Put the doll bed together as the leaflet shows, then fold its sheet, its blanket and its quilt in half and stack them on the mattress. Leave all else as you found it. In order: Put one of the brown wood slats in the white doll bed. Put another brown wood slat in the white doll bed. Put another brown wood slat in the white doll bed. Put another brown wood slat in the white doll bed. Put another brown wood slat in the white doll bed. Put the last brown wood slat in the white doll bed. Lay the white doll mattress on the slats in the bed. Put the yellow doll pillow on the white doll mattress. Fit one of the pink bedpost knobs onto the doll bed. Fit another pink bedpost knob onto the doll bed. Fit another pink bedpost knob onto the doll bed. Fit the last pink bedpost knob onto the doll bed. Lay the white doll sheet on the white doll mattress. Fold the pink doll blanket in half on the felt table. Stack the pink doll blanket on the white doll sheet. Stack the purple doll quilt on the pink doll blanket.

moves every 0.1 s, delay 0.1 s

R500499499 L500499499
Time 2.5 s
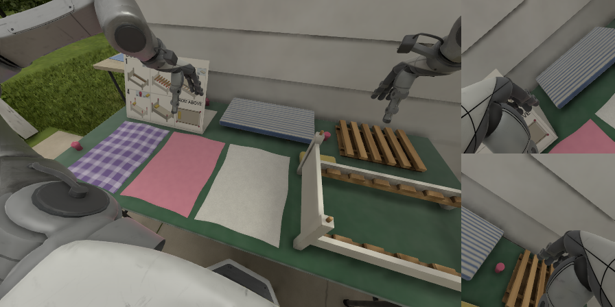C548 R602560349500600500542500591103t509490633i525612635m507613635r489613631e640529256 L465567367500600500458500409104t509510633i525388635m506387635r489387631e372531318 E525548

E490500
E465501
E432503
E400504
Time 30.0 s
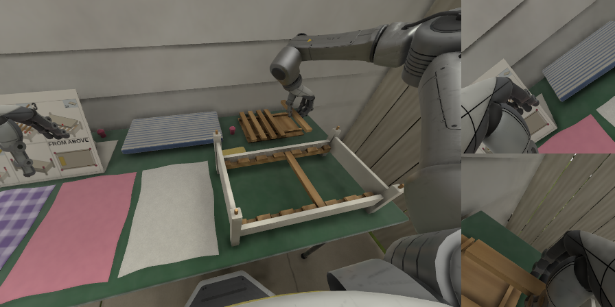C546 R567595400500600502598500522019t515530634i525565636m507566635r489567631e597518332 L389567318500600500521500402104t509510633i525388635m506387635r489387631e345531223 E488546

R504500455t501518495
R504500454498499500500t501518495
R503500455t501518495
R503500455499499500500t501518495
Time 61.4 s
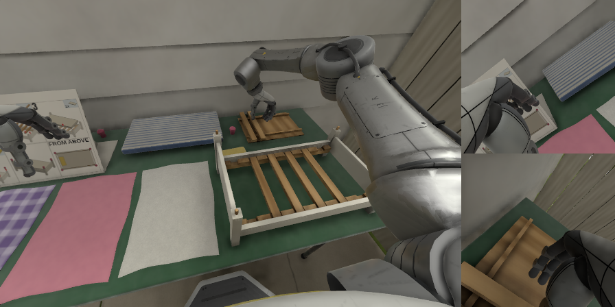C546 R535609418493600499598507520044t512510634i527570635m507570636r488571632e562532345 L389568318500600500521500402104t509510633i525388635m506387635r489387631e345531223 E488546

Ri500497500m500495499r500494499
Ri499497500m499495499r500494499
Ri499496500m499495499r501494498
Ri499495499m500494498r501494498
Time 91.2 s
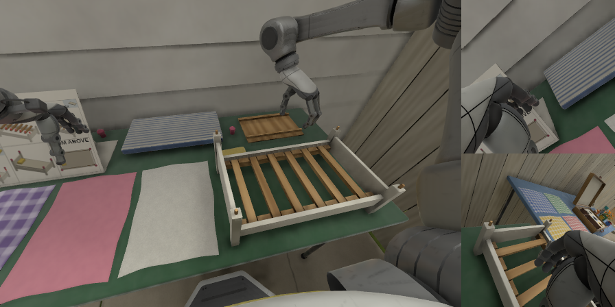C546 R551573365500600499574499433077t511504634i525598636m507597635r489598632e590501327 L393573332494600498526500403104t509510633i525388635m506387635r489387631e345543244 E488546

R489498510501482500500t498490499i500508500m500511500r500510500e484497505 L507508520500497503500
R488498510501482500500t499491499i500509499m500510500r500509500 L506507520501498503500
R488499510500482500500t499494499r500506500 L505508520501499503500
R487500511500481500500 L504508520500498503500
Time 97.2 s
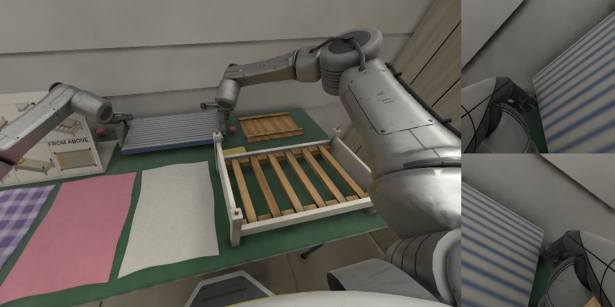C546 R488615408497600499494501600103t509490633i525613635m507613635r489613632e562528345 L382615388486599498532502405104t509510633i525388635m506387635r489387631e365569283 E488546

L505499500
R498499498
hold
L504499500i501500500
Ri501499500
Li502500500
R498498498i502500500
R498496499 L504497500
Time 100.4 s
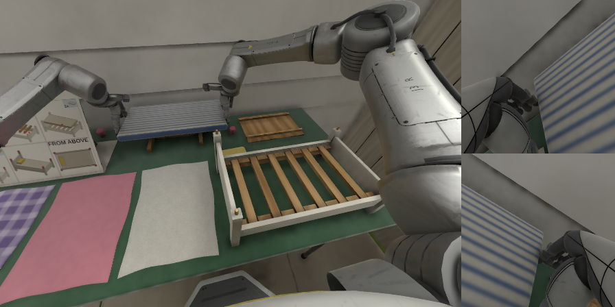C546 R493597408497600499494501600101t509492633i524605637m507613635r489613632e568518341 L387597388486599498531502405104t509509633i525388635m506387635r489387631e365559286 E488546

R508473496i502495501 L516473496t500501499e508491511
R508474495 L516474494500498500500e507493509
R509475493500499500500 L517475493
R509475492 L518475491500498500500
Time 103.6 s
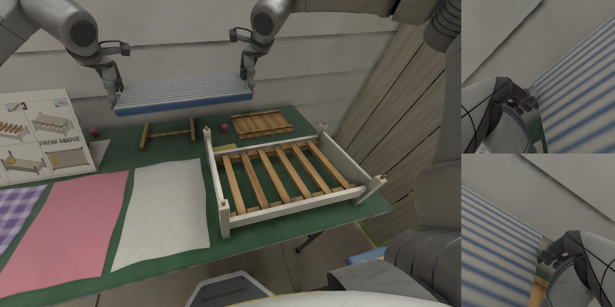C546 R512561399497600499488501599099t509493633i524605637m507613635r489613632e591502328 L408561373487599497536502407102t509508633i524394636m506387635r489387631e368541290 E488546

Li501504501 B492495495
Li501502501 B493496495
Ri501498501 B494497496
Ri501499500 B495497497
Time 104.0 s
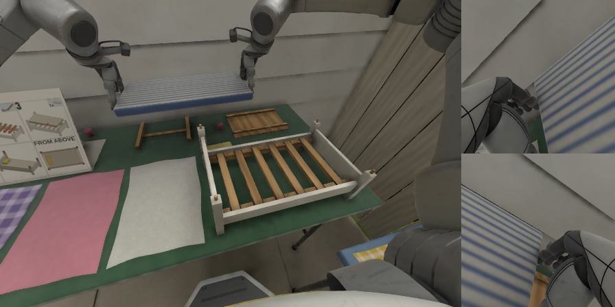C546 R512561399497600499488501599099t509493633i524604637m507613635r489613632e591502328 L408561373487599497536502407101t509508633i524395637m506387635r489387631e368541290 E488546

Ri501498500 Li501503500 B496498498
Ri501499500 Li501502500 B498499498
Li501500500
Ri501499501 Lt500498500i501502501 B499499500
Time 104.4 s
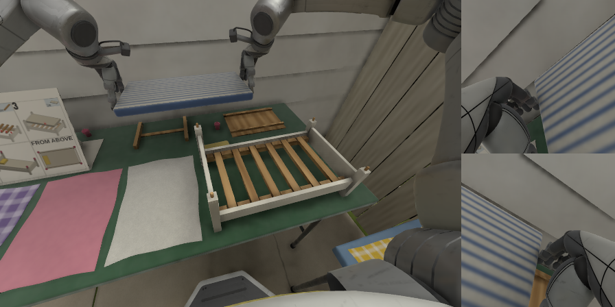C546 R512561399497600499488501599099t509493633i524603637m507613635r489613632e591502328 L408561373487599497536502407100t509508633i524396637m506387635r489387631e368541290 E488546

Ri501498501 Li500502501 B498499499
Li500501500 B497498498
Ri501498500 B495497497
Ri501499500 Li501499499 B494496496
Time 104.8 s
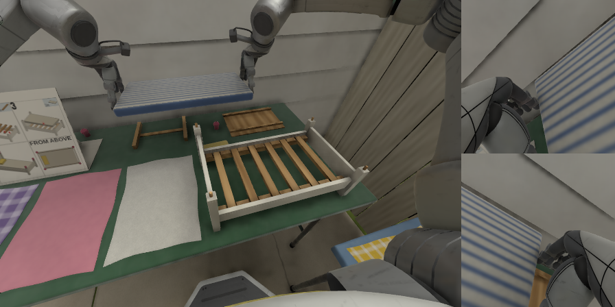C546 R513561399497600499488500599099t509493633i524604637m507613635r489613632e592502327 L408561373487599497536502407100t509508633i524395637m506387635r489387631e368541290 E488546

Ri501500500 Li501495498 B493496496
Ri501501500 Li502493498 B492496496
Li502491497 B492495495
Li502491497 B492495494
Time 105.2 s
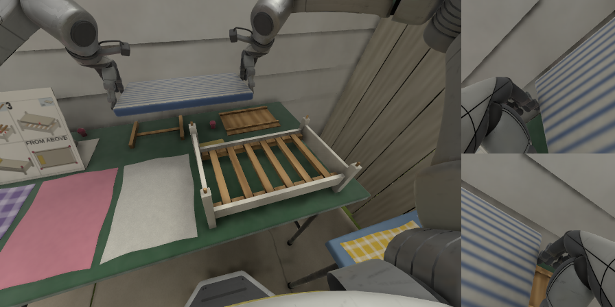C546 R512561399497600499488501599099t509493633i524604637m507613635r489613632e591502327 L408561373487599497536502407100t509507633i524396637m506387635r489387631e368541290 E488546

Ri501501500 Li501491497 B491495494
Li501491497 B491495494
Li501491497 B492495495
Ri501501499 Li501492497 B493496495
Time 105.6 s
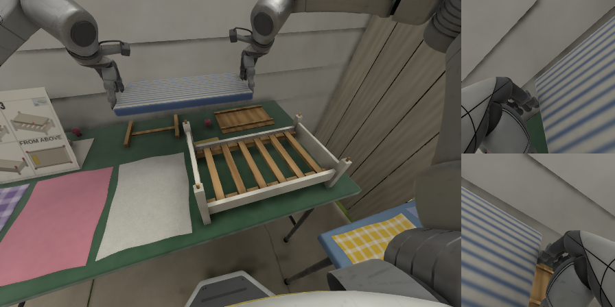C546 R512561399497600499488500599099t509494633i524605637m507613635r489613632e591502327 L408561373487599497536502407101t509505633i525390636m506387635r489387631e368541290 E488546

Ri501502499 B493496496
B494496496
Ri501501500 B495497497
Li501497499 B496498498
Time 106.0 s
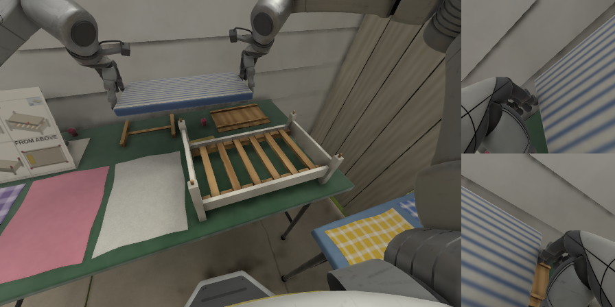C546 R512561399497600499488500599098t509494633i524606636m507613635r489613632e591502328 L408561373487599497536502407103t509505633i525386634m506387635r489387631e368541290 E488546

hold
Li500498499 B499499499
Ri501500500 B498499498
Li500501500 B496498498
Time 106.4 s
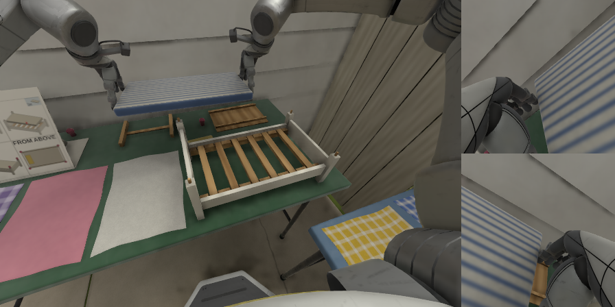C546 R512561399497600499488500599098t509494633i524606636m507613635r489613632e591502328 L408561373487599497536502407103t509505633i525384634m506387635r489387631e368541291 E488546

B494497497
Ri501499500 B493496495
Li500501501 B493496495
Li500502501 B495497497
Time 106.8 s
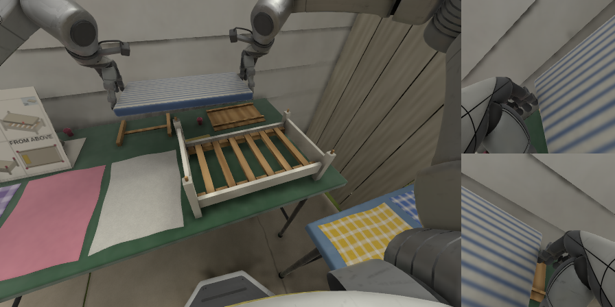C546 R512561399497600499488500599098t509494633i524605636m507613635r489613632e592502327 L408561373487599497536502407103t509506633i525386634m506387635r489387631e369541290 E488546

Ri501498501 B497498498
hold
Ri501499500 Li501503500
Li501503501
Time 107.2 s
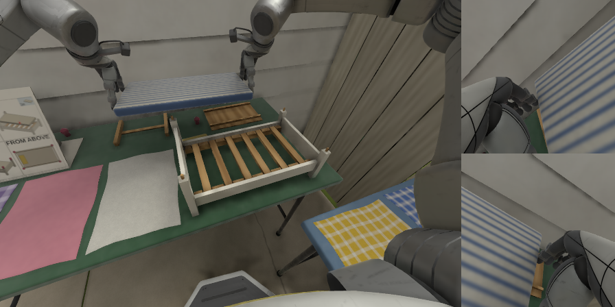C546 R512561399497600499488500599098t509494633i524604637m507613635r489613632e591502328 L408561373487599497536502407103t509507633i525387635m506387635r489387631e368541290 E488546

Ri501500500 Li500503501
Ri501499500 Li500504501
Li500505501
Ri501500500 Li500504501
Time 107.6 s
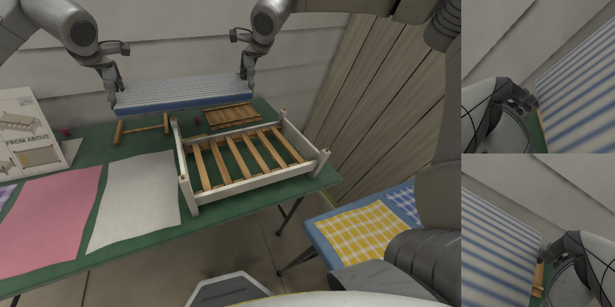C546 R512561399497600499488500599098t509493633i524604637m507613635r489613632e591502328 L408561373487599497536502407103t509507633i525389635m506387635r489387631e368541290 E488546

Ri501498501 Li500506502
Li500507502
Ri501499500 Li500504501
Ri501500500
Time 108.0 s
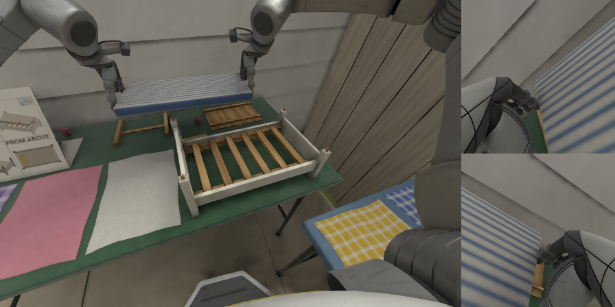C546 R512561399497600499488500599099t509493633i524603637m507613635r489613632e591502328 L408561373487599497536502407099t509507633i524396637m506387635r489387631e368541290 E488546

Ri501501500 Li501500500
Ri501501500
Li501500500
Li501500500
Ri501501499 Li501500500
hold
Ri501502499
Li501500500
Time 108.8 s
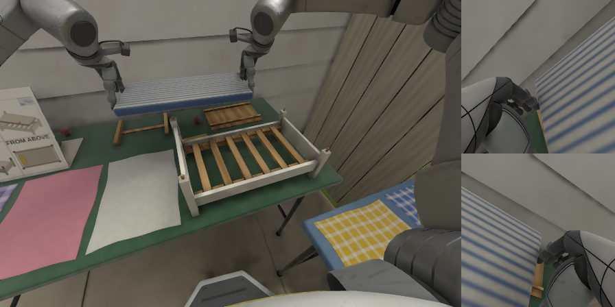C546 R512561399497600499488500599098t509494633i524604636m507613635r489613632e591502328 L408561373487599497536502407099t509506633i525395637m506387635r489387631e368541290 E488546

Ri501500500
hold
Ri500499501
Ri500498501 Li500500499
Ri500497501 Li500500499
Li500499500
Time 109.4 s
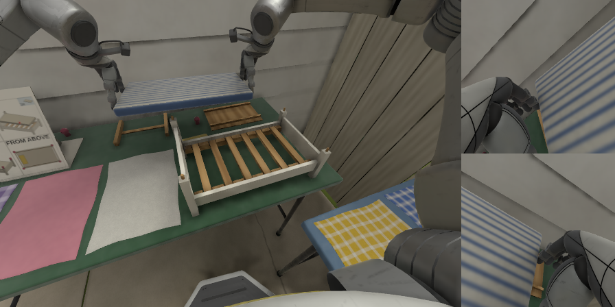C546 R512561399497600499488500599098t509493633i524604637m507613635r489613632e591502328 L408561373487599497536502407099t509506633i525395636m506387635r489387631e368541290 E488546

Li500499500
Ri501499500 Li500501501
Li500502501
hold
hold
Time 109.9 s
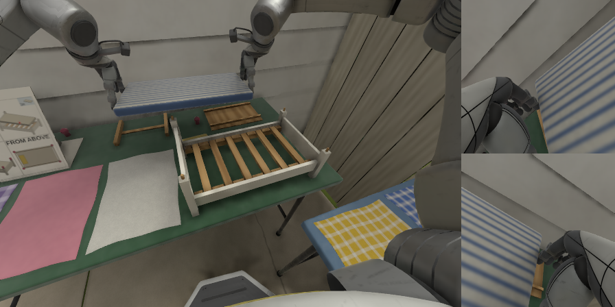C546 R512561399497600499488500599098t509493633i524603637m507613635r489613632e591502328 L408561373487599497536502407099t509506633i524395637m506387635r489387631e368541290 E488546

hold
Li501501500
Li501500499
Li501499499
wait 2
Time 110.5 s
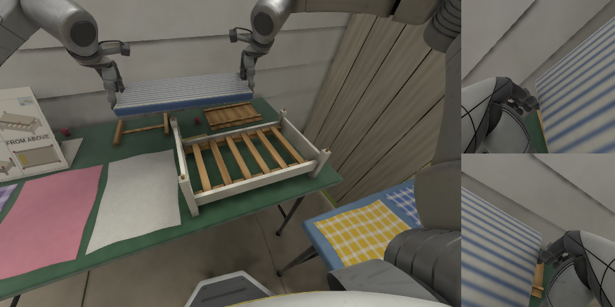C546 R512561399497600499488500599098t509493633i524603637m507613635r489613632e591502328 L408561373487599497536502407099t509506633i525395636m506387635r489387631e368541290 E488546

Li500500501
Ri502498501 Li500501501
hold
Ri501499500
Ri501500500
Li501500499
Ri501501500 Li501499499
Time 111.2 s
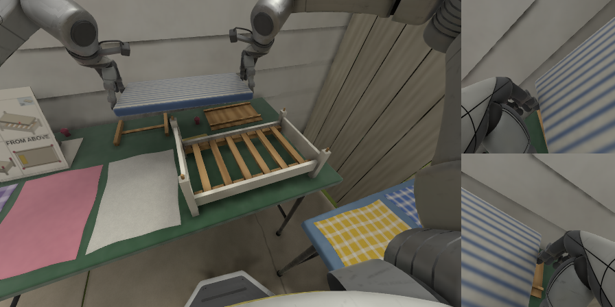C546 R512561399497600499488500599099t509493633i525603637m507613635r489613632e591502328 L408561373487599497536502407099t509507633i524395637m506387635r489387631e368541290 E488546

Li501499500
Ri501501499
Ri501501499
Ri501502499 Li500501500
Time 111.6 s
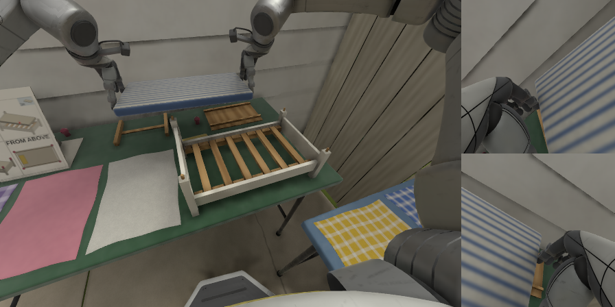C546 R512561399497600499488500599099t509494633i525604637m507613635r489613632e591502328 L408561373487599497536502407099t509506633i525394637m506387635r489387631e368541290 E488546

hold
Ri501501500
Ri501500501 Li501500500
R500499497i501499501 L506499498
R505499495500500501500i500498500 L511499496500498500500
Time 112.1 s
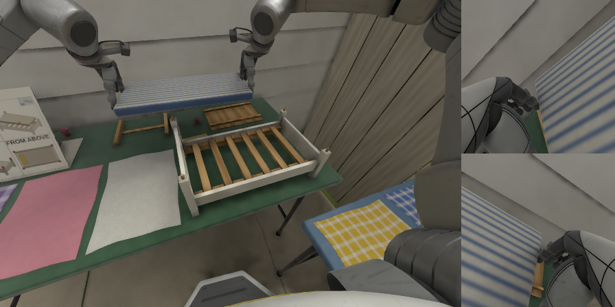C546 R512561399497600499488500599098t509494633i525605637m507613635r489613632e591502328 L408561373487599497536502407099t509506633i524395637m506387635r489387631e368541290 E488546

R512499493 L518499493
R519499491501500500500i501500500 L526499490501498500500e508488507
R524500490501500500500i501499500 L530499488501497501500e509482507
R527500489501499500500 L533499486i500501500e511482509
